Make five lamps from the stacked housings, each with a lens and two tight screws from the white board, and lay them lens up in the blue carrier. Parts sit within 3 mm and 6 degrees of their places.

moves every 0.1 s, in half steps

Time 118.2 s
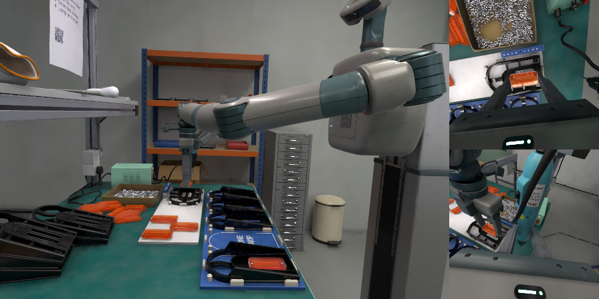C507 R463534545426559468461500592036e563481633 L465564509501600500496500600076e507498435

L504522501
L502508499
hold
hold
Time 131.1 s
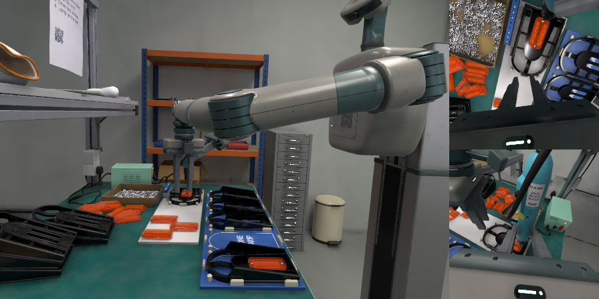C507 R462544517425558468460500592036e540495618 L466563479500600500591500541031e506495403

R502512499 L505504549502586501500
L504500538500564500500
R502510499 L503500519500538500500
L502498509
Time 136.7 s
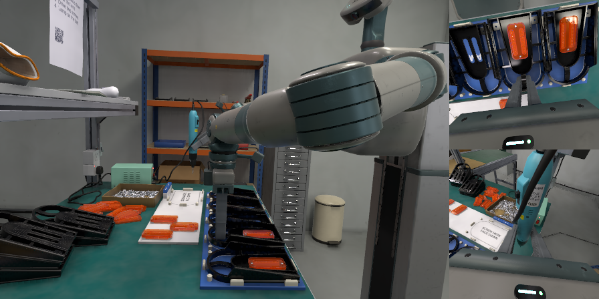C507 R463534544425559468461501592036e564481634 L499573415500600500506500400013e536492340

L502518499500500500500
hold
L502500499
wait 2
L502500499500500500518
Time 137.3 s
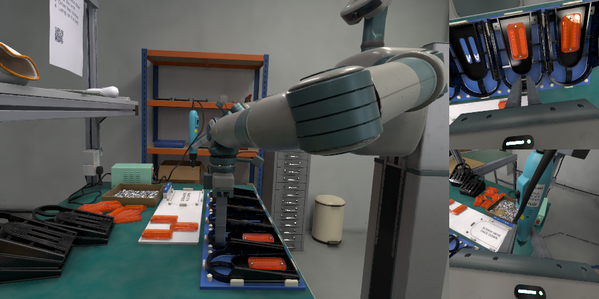C507 R463534544425559468461501592036e564481634 L499574415500600500506500400013e536493340

hold
hold
hold
L502486499
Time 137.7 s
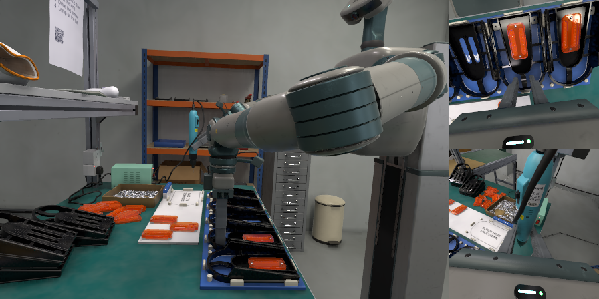C507 R463534544425559468461501592036e564481634 L499575415500600500506500400031e536493340

L502468499
L500444506
L499424518
L498426547
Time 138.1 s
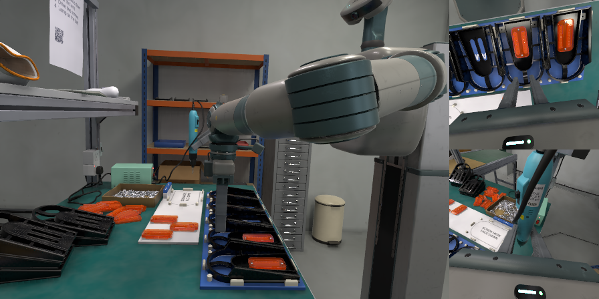C507 R463534544425559468461501592036e564481634 L499565417500600500506500400031e535489340

L497450586
L495478617
L493494633
L495510617
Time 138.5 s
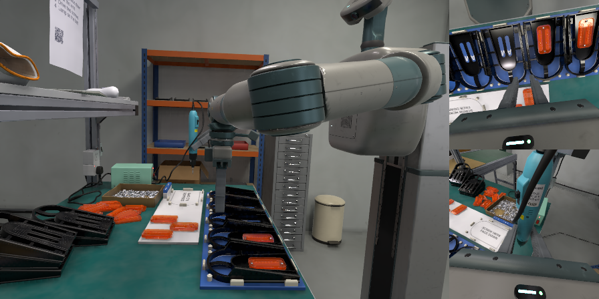C507 R463534544425559468461501592036e563481634 L498561437500600499506499400031e523489353

L499530582
L501544544
L502550517
L503548505e502526507
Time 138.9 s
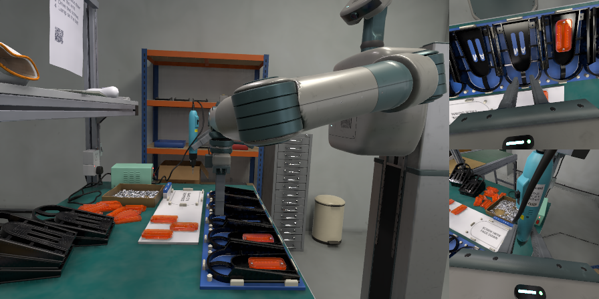C507 R463534544425559468461501592036e563481634 L498568445500600499506499400031e518494363

L502546501e503522505
L502536501
hold
L502506499
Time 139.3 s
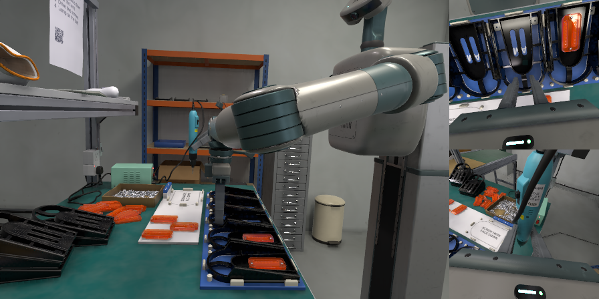C507 R463534545425559468461501592036e564481634 L498574445500600500506500400031e519497364

hold
hold
hold
L501498498500500500469
hold
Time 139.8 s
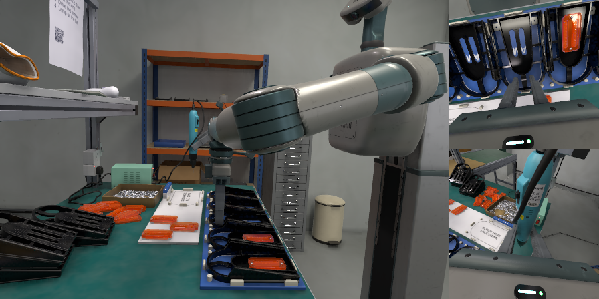C507 R463534544425559468461501592036e564481634 L498574445500600500506500400029e519497364

hold
hold
L502484499
L502462499
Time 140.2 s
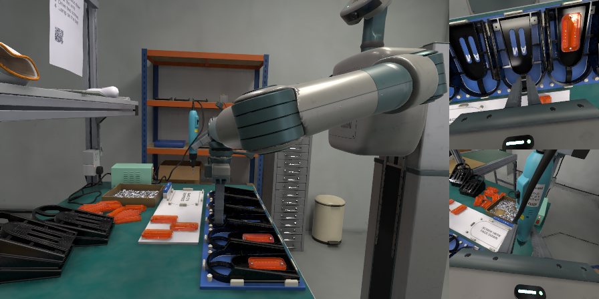C507 R463534544425559468461501592036e564481634 L497574445500600499506499400013e519497364

L499436504500496500500
L492414512500486500500
L480420528501468498500
L465448546501446498500
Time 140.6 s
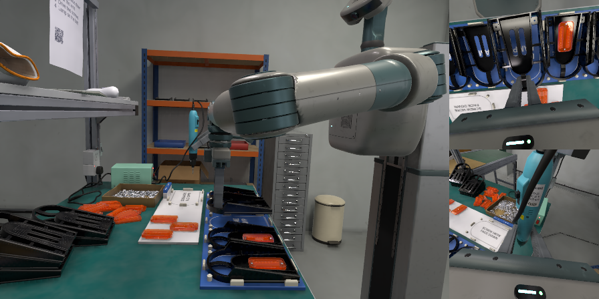C507 R463534544425559468461501592036e564481634 L496562447500600500514500401013e516490365

L455478560500432500500
L448494569500424500500
L446498568499422502500
L446498568499420502500
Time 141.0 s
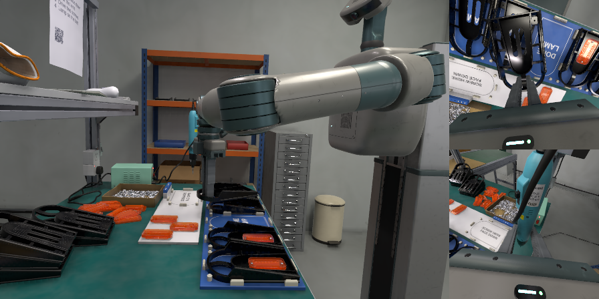C507 R463534545425559468461501592036e564481634 L487559459501600499554499416013e511491377

L446496568499422502500
L448496569501422502500e476502583
L448498569501422502500
L448498569501420502500
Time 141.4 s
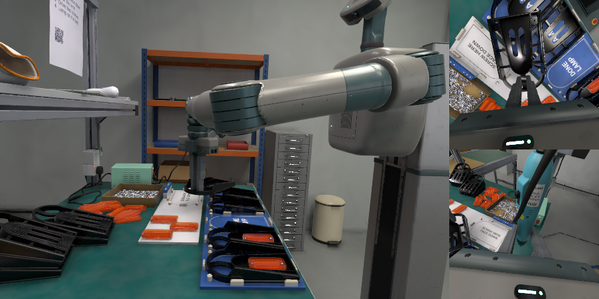C507 R463534544425559468461501592036e563481634 L478559471501600499587499450013e507492391

L448498569500422500500
L448500569500422500500
L456510556499436502500
L471526538501454502500
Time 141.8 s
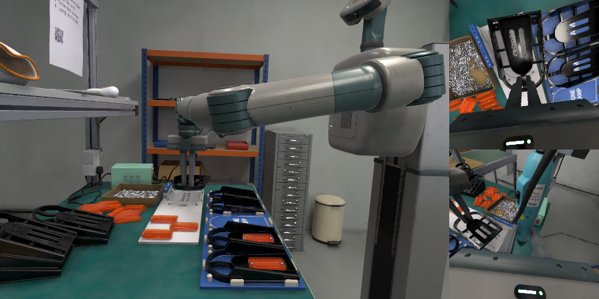C507 R463534545425559468461501592036e563481634 L468560483502600499600498494013e505493407

L485530519501476502500
L496522507501490502500
hold
hold
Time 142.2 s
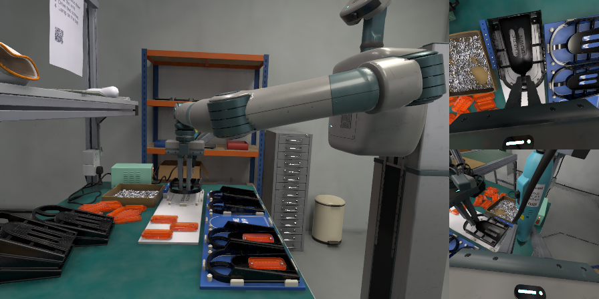C507 R463534544425559468461501592036e563481633 L466564486501600500600499505013e505496410

hold
hold
L501512496
L502526494500498500500
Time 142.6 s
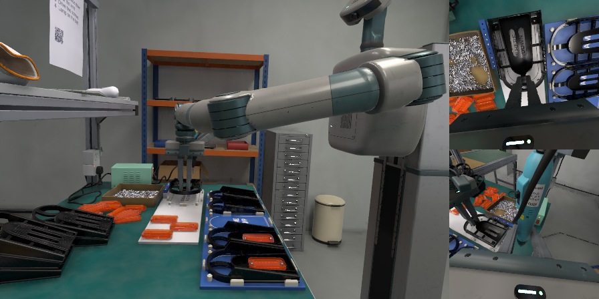C507 R463534545425559468461501592036e563481634 L466566486501600500600499505013e505496410

L503538495
L503540497
L502536499
L502528499
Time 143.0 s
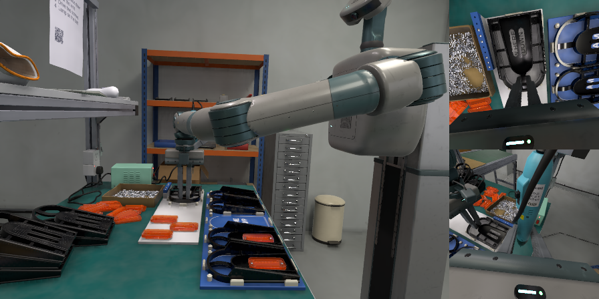C507 R463534544425559468461501592036e563481634 L466573485501600500600499506013e506500410

L502516499
L502506499
hold
hold
L502498499500500500518
